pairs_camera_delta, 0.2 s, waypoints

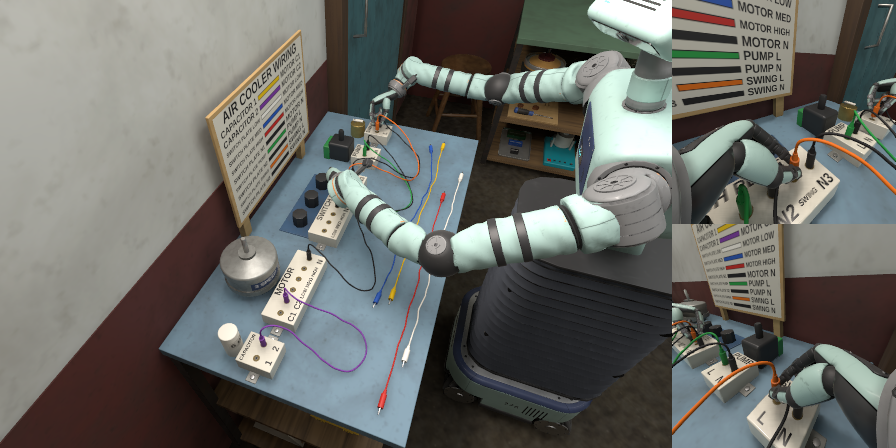R 141 -333 1328, -5 100 3, -100 -6 8, 0, tips 14 35 105, 13 53 106, 6 37 52. L 32 -129 1149, 45 4 89, 80 42 -42, 1, tips 15 -29 105, 15 -48 106, 6 -38 53. Base. Camera 1581, -2 -68 -74

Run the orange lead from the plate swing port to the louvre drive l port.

R: position x=+0 y=+4 z=+4 rotation rx=-0.1 ry=-0.3 rz=+0.1 grip=+1 thumb thumb_x=-1 thumb_y=+13 thumb_z=-5 index index_x=+2 index_y=-15 index_z=-5 middle middle_x=+0 middle_y=+0 middle_z=+1 | L: position x=+0 y=+1 z=+4 rotation rx=+0.1 ry=-0.6 rz=+0.6 grip=-1 thumb thumb_x=-1 thumb_y=-16 thumb_z=-5 index index_x=+1 index_y=+16 index_z=-6 middle middle_x=+0 middle_y=+0 middle_z=+0 | base forward=+0 left=-1 turn_left=+0.0
